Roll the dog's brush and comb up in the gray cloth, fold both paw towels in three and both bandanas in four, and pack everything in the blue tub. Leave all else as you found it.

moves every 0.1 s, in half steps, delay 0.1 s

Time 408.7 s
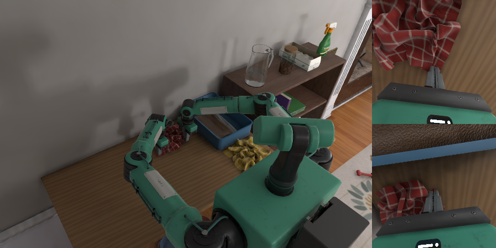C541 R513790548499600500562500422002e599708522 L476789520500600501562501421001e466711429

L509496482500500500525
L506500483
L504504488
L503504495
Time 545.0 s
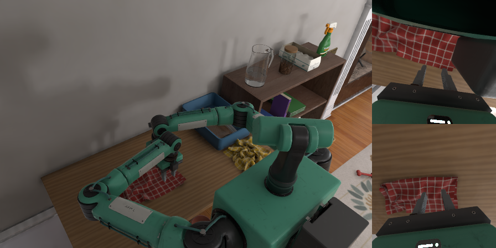C541 R480773493494600496578507562038e574714513 L492772469496600497578505562040e437715398

R543518531 L542518528498502504500
R540526527 L540524527
R536530525 L538530526500500500500
R528534519 L530534520
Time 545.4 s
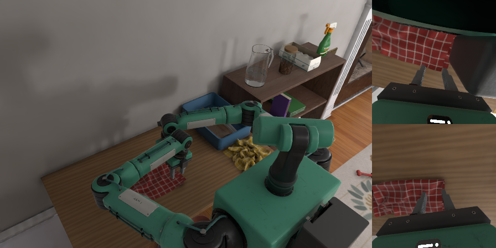C541 R489777500494600495578508562038e584716517 L501777476494600495578508561044e445717408

R520532515 L520532513
R509530505 L509530505
R503526499 L503526499
R501518498 L499518497
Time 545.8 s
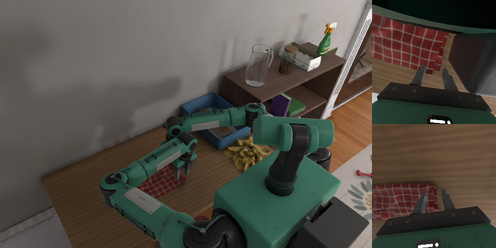C541 R494784504494600495578508562038e588719518 L506783479494600495578508562044e449721412

R500510500 L501510498
L501504498
hold
hold
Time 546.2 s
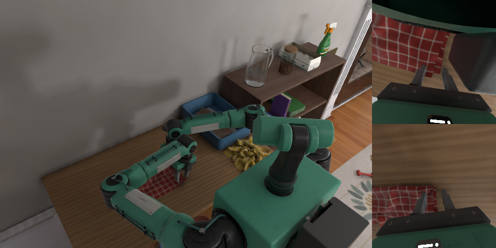C541 R494788504494600495578508562038e588721517 L506787479494600495578508562044e449723412

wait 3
R500498496 L500498496
R498498495 L498498495
hold
hold
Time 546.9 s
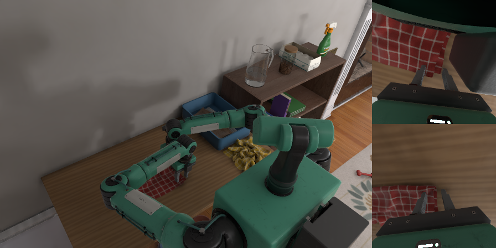C541 R493788503494600495578508562038e588721517 L505787479494600495578508562044e449723411

hold
R499500497 L501500498
R496502494 L501504498
R495504493 L501506498
R497506496 L501506498
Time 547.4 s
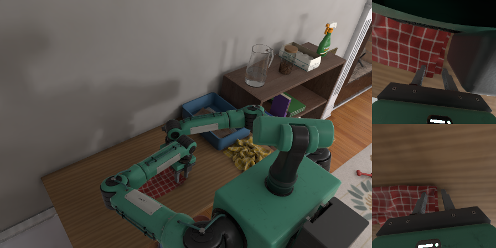C541 R493788503494600495578508562038e587721517 L505788479494600495578508562044e449723411

R499506497 L499504497
R501506498 L499506497
R502506496 L499506497
R501506498 L501506498
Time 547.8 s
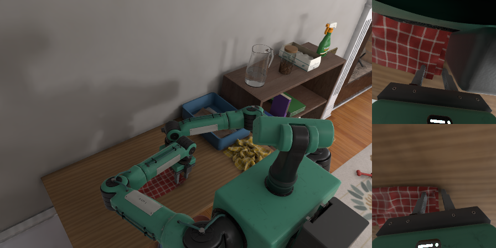C541 R493790503494600495578508562038e587722516 L505789479494600495578508562044e449724411

R499506497 L499506497500500500494
R499506497 L497506496
L496506495499500502494
L494506495
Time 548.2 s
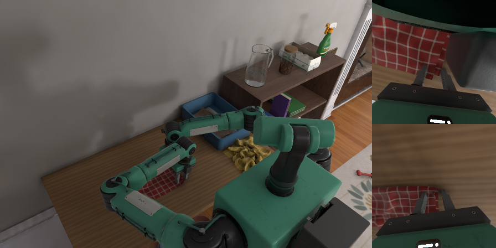C541 R493790502494600495578507562038e587722516 L505789479494600496578507562034e449724410

R499506497499500502494 L492506494497500501496
R496506495 L493504492
R492504494499500502496 L491504491499500502495
R493504492 L491506491
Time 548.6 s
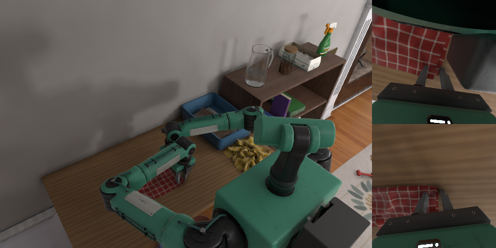C541 R493790503494600495578507562029e587723516 L505789478494600495578507562027e449725410

R491504491499498502495 L491506491499500502496
L489504490
R493502492499500502492 L488504492496500503495
R491502491 L488506492
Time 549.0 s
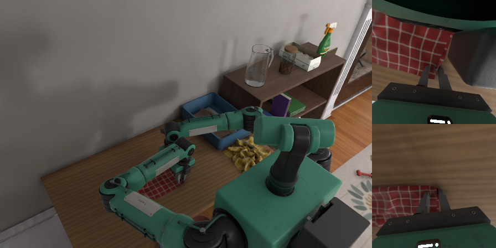C541 R492790502494600495578507562018e586723516 L504789478494600496578507562019e448725409

R491504491499500502497 L490506493499500502495
L488504492
R493502492499500502495 L491504491499498502496
R493504492 L490504493
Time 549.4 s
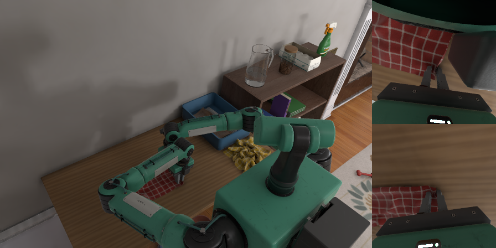C541 R491791501494600495578508562012e585723515 L503789477494600496578507562011e447725408

R494504495500500500495 L493506492499500502494
R493504492500500500494 L493506492499500502494
R494504495 L493504492
R496504495 L495504493498500499500
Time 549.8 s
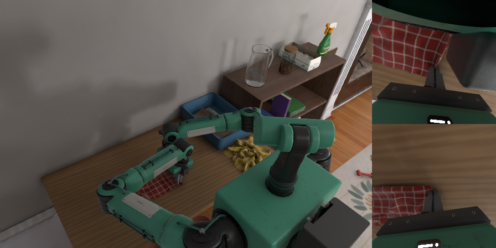C541 R489790500494600495578508562003e584723515 L502789476493600495578508562003e447724408

hold
hold
L499506497
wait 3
R502504501500500500497 L499506497500500500497
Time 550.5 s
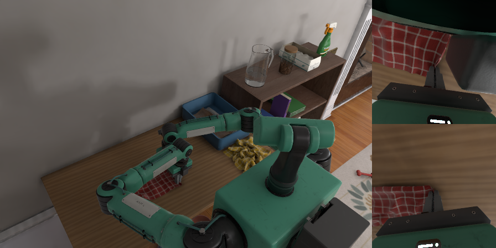C541 R489790499494600495578508562003e583723515 L501789476494600495578508562003e446724407

hold
hold
R500504500500500500504 L499506497500500500504
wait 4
R504500502499500502500 L501502498498500504500
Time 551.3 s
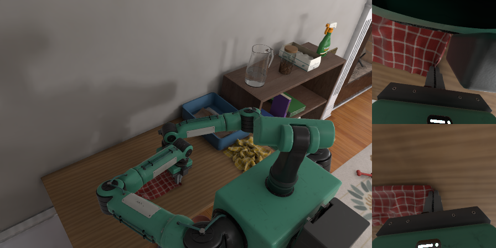C541 R489790500494600495578508562003e583723515 L501789476494600495578508562002e446724407

R505494503498500504500 L503496499497500505500
R510486507495502506500 L510488503497500510500
R515480510493502510500 L516482508496502512500
R522482514493500510500 L520484513496502512500
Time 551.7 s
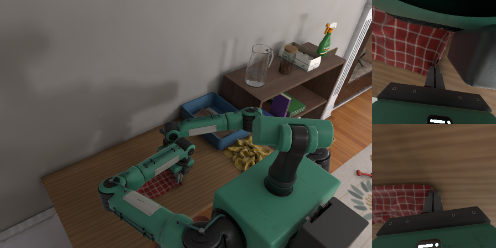C541 R490789501490599492578513561003e586723516 L502788477489599493578513562002e448723410

R527488518494500508500 L525490517495500509500
R529492526495500506500 L529494526496500507500
R533496533497500505500 L533494533496500507500
R535496536497500505500 L536494534497500505500
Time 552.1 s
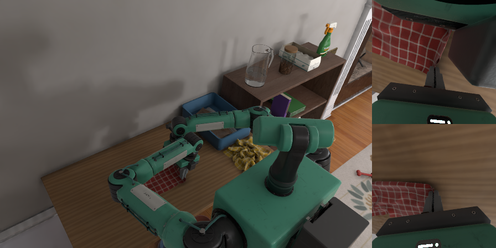C541 R496787506485598487577520561003e595724518 L508786482482598490577520561002e454722417

R537496537497500505500 L539496538497500505500
R537496537 L537498537498500504500e553494541
R536498534497500501500 L536498534498500504500
R535498532 L534498531
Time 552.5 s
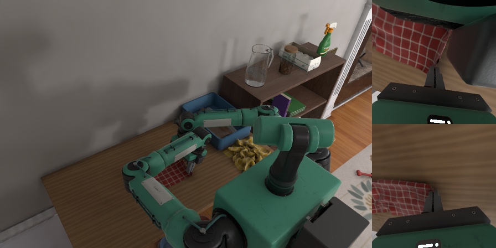C541 R503786514482597485576523560003e604724520 L515786490479597487576524560002e465721426

R534498531500500500500 L535500529
R532498530e527490505 L535498529
R531498527 L531498527
R525496522 L524498519
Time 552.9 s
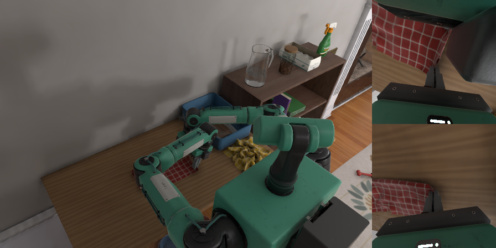C541 R510787521482597485576524560003e611723521 L523786497478597487576525560002e474721432

R514498512 L514498512
R505498503 L507498504
hold
hold
